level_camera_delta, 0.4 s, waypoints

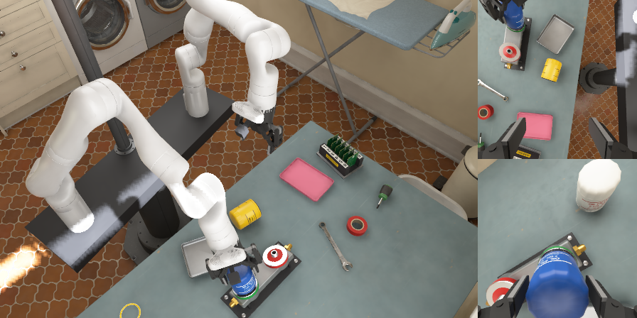R -37 1030 390, 24 94 -24, -95 19 -24, 78. L 18 866 715, -9 99 -13, -80 1 61, 85. Camera 1960, -3 80 60, 100 4 0

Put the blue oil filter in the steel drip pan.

R500500499513553487500 L500500500
